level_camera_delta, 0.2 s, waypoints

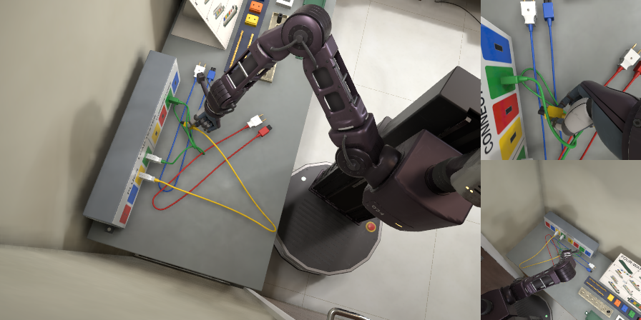R -76 1029 395, -76 55 -35, 47 84 28, 7, tips 12 26 104, 13 54 105, 5 37 53, -8 35 47, -18 35 43. Base. Camera 1915, 6 96 27, 100 -6 0

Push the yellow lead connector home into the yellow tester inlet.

R491497493477495512493t504530486i505469485m500500500r500499500l500500500 B500500500
